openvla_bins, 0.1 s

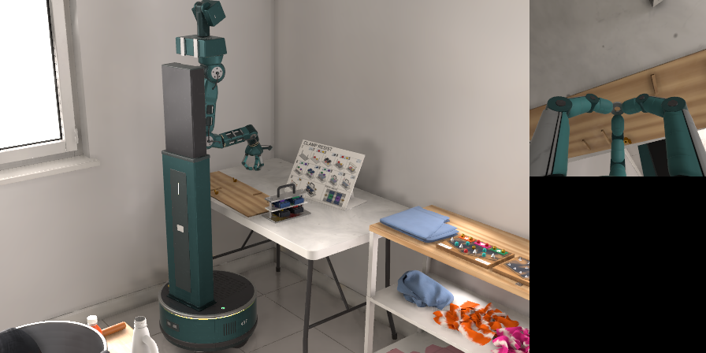R -58 -35 3768, 0 94 33, -27 32 -91, 16, tips 0 -17 136, 14 8 136, -14 8 136. Base. Camera 1288, 0 -95 -32

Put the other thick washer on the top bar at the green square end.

139 133 114 128 132 130 2 128 128 128 129 129 128 128 128 128 128 128 128
